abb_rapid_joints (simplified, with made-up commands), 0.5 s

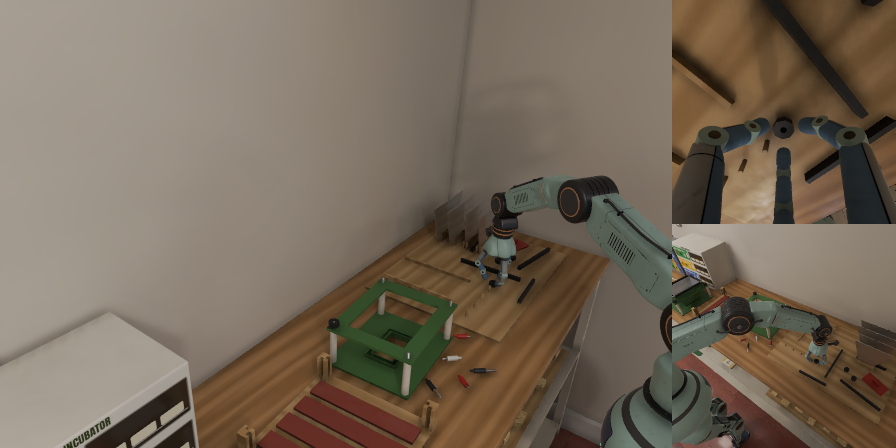R joints 38 65 53 4 58 125, 519 -421 861, 1 0 -100, -97 -25 -1, 38, tips 0 -27 146, 24 14 147, -24 13 147. Torso joints 311. Base. Camera 64 1044 1739, 53 -73 -44, -80 -60 2
MoveAbsJ [38.4,64.5,53.0,4.0,58.3,124.9], v10, fine, tool0;
g_MoveTo 38.3;
Set_thumb [0.0,-27.2,146.1];
Set_index [23.7,13.6,146.6];
Set_middle [-23.6,13.1,147.0];
Set_torso [310.9];
Set_base [0.0,0.0,0.0];

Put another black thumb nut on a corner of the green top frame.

MoveAbsJ [38.4,66.1,52.9,4.1,56.9,124.9], v40, fine, tool0;
g_MoveTo 38.7;
Set_thumb [0.0,-27.7,146.6];
Set_index [23.7,13.7,146.6];
Set_middle [-23.7,13.1,146.9];
Set_base [0.0,0.2,0.0];
